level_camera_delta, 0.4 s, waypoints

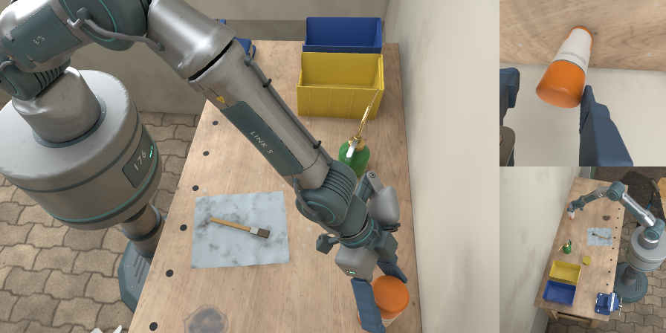R 190 667 202, 51 81 -28, 48 0 88, 90. Camera 824, -9 81 57, 99 11 0

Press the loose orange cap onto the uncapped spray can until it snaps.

R478474515498500495500
